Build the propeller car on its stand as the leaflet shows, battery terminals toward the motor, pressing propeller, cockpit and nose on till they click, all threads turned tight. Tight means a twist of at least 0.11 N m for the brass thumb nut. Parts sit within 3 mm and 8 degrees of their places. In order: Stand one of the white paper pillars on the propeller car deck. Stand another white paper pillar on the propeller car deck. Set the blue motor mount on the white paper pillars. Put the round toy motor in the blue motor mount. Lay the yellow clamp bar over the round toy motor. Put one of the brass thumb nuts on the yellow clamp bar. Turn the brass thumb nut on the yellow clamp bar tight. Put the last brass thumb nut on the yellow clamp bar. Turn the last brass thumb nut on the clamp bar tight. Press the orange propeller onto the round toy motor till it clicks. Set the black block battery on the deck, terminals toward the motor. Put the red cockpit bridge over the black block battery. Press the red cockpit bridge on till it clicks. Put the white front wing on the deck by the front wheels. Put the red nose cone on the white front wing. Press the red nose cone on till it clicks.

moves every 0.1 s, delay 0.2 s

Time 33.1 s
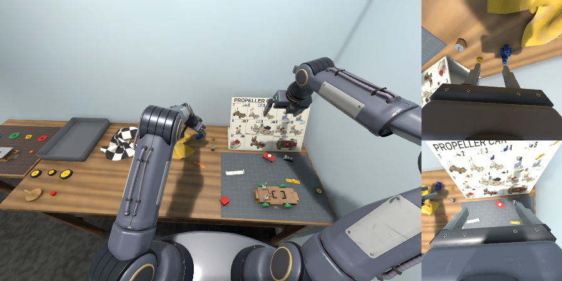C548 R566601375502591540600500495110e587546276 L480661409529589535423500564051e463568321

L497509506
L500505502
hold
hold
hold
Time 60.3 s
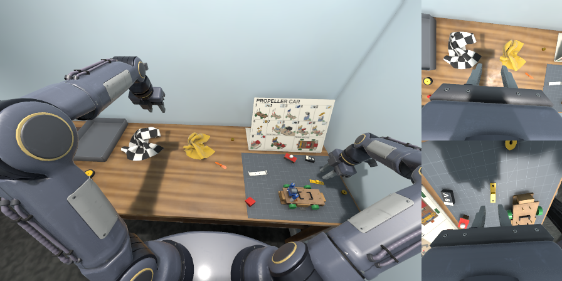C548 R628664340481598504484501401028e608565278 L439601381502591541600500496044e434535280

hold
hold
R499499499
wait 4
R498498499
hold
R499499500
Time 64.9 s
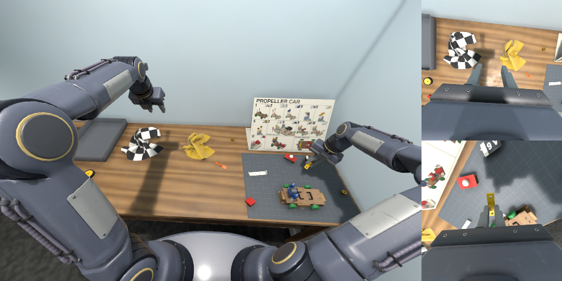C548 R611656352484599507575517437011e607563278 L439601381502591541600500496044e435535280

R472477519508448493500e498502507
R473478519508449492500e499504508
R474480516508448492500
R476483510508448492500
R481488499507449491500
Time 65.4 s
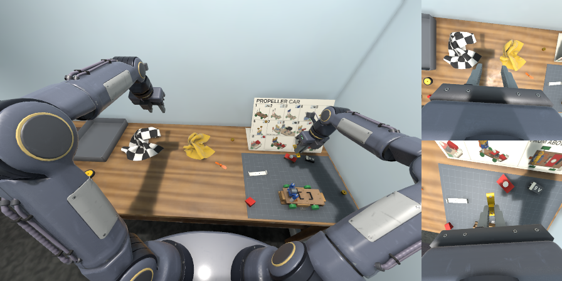C548 R597644362489599511596508527011e605563281 L439601381502591541600500496044e435535280

R485492486507448490500
R490496475506448490500e506494478
R495500467505449490500e507493471
R497503462505449490500e505491467
R496503460505449490500e502490465
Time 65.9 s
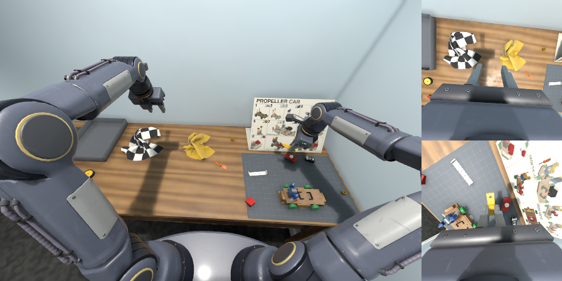C548 R588639360493599515533488594011e605561276 L439601381502591541600500496044e435535280

R496503460504450490500e500490466
R496504459503448489500e498490466
R497504460503448488500e496490466
R497503461502449488500e495492466
R497505464502453489500e496495469
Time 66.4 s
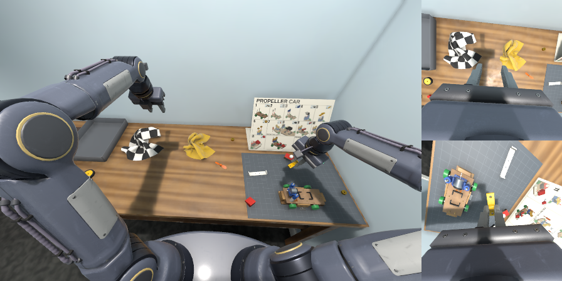C548 R586641340497598518442483580011e606555258 L439601381502591541600500496044e435535280

R497509468501459490500e500500474
R498513476501469492500e504505483
R499515484500480495500e506507492
R499514491500489498500
R500511496
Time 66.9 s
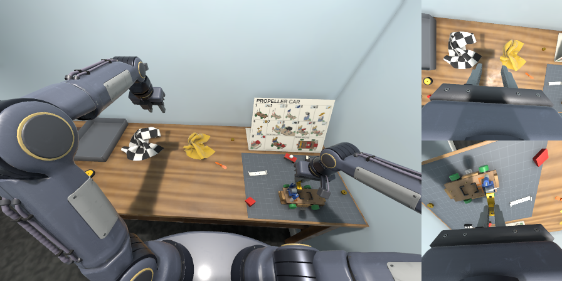C548 R585645323501598521401498515011e605553243 L439601381502591541600500496044e435535280

R500506499
R499502499
hold
hold
hold
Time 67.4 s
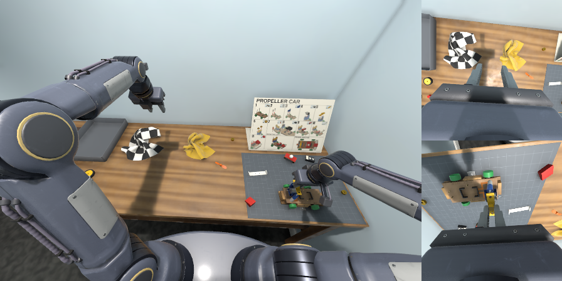C548 R585650321500598521400499505011e607555243 L439601381502591541600500496044e435535280

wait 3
R500501499
R500503500
R500505500
R500506500500499499500
R499505499
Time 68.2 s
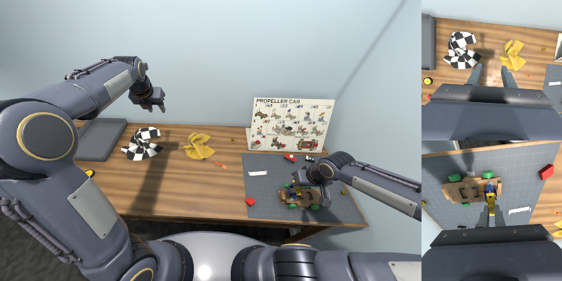C548 R585651321500598521400499505011e607556244 L439601381502591541600500496044e435535280

R499503499500500500500
hold
hold
hold
R500500499
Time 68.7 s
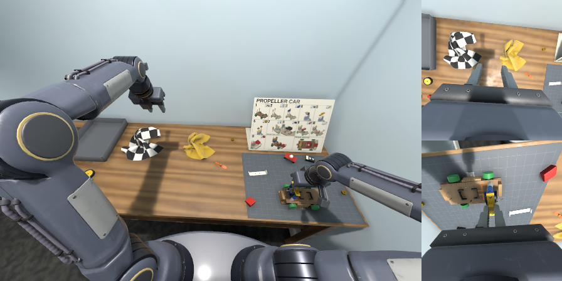C548 R585653321501598520400500504011e608557245 L439601381502591541600500496044e435535280

R500501499
R499503499
R499504499
R499503499
R500502499
hold
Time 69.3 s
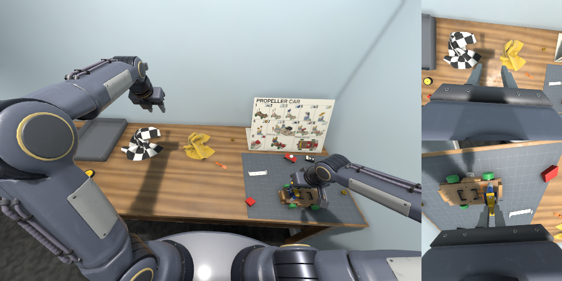C548 R585655321501598520400500504011e609557246 L439601381502591541600500496044e435535280

hold
hold
R499499499500500500526
hold
hold
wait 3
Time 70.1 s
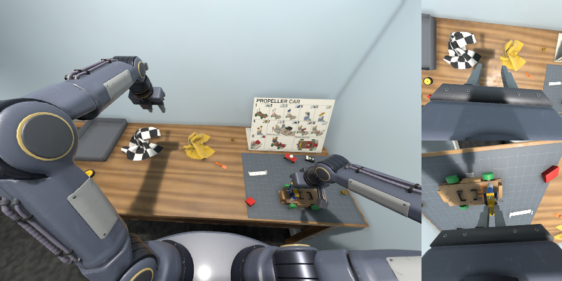C548 R585655321501598520400500504018e609558246 L439601381502591541600500496044e435535280

hold
hold
R500497499
R499493499
R497488503
R493484510501501500500
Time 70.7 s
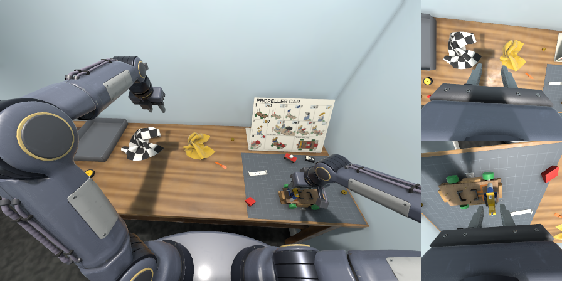C548 R585655321501598520400500504037e609558246 L439601381502591541600500496044e435535280

R486484521501502500500
R479486532501503499500
R473490541502504499500
R469493547502504499500
R467495551502505500500e501520560
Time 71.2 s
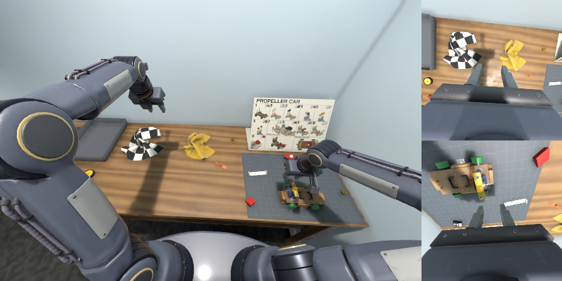C548 R578648332502598522400500508037e608556253 L439601381502591541600500496044e435535280

R466496552503505500500e496522560
R466498551503504499500e489521558
R465500551503504499500e482520557
R466504550503505499500e478521553
R467508550503505499500e474523551
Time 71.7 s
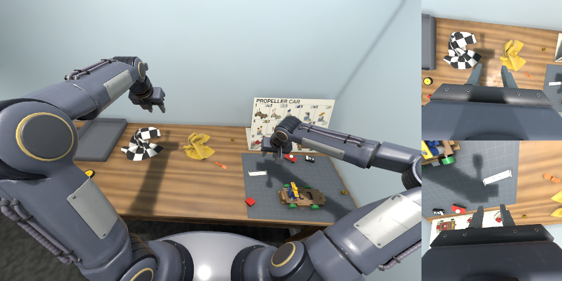C548 R561646359505597525401501516037e606566283 L439601381502591541600500496044e435535280

R468512549503504500500e471525548
R468515550504504500500e467526545
R468517549504504499500e463526541
R468517549504505500500e459528539
R469517548503504500500e458529534
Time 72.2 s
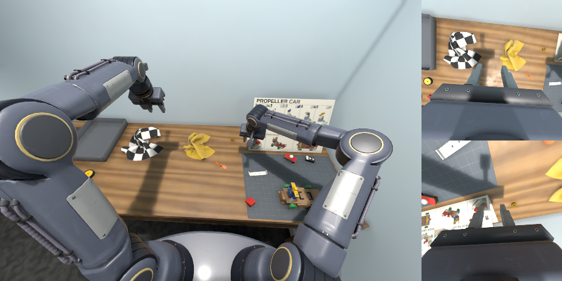C548 R544653385508596528403501525037e592578309 L439601381502591541600500496044e435535279

R474518543503504500500e459529528
R480519535503503500500
R487518524
R493515515502501500500
R498511507
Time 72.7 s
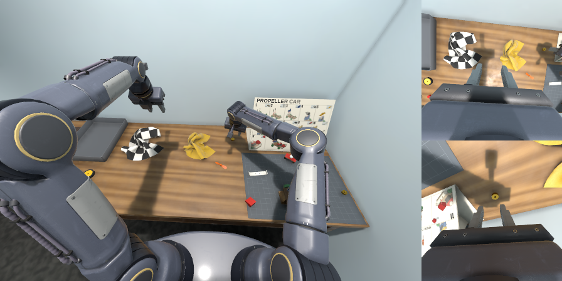C548 R530663407511594531405500532037e571592325 L439601381502591541600500496044e435535279

R501506502
hold
R501500499
hold
hold
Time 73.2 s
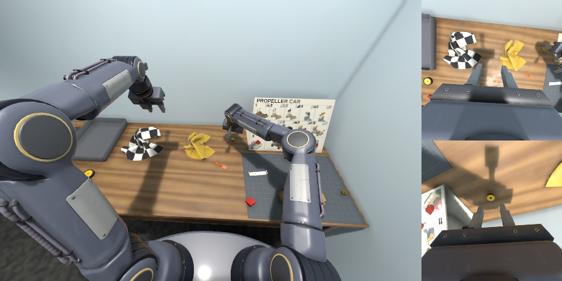C548 R529667410511594532406500533037e566597328 L439601381502591541600500496044e435535279

hold
hold
R501499499
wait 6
R501504499500505500500
R501509500500510500500
R501515501500515500500
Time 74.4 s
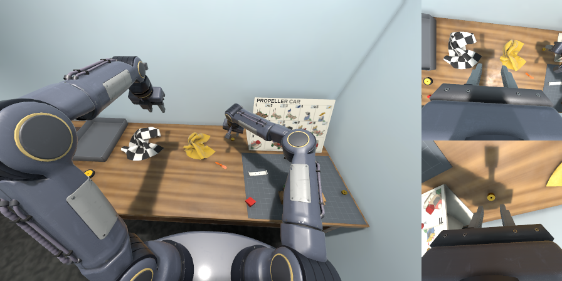C548 R529667410511594532406500533037e567597328 L439601381502591541600500496044e435535279

R501518502500516500500
R502519502500512500500
R502517502500506500500
R502511501
R500507500
